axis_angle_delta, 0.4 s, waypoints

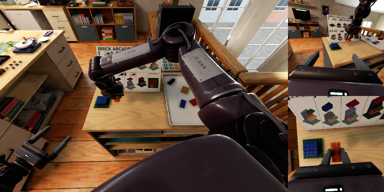R 566 -112 86, 32 -19 -93, -50 -87 0, 30. L 462 200 130, 60 -78 -19, -79 -61 0, 110. Base. Head -31 51. Camera 121 -37 611, 54 -32 -78, -51 -86 0

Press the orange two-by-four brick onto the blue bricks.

right position: 5.4 7.0 -1.0; rotation: 0.16 -0.63 -0.76 0.3; gripper: 0.0
left position: 0.0 0.0 0.0; rotation: 0.92 -0.23 -0.30 0.1
base: 0.0 0.0 0.0
head: 0.1 0.0
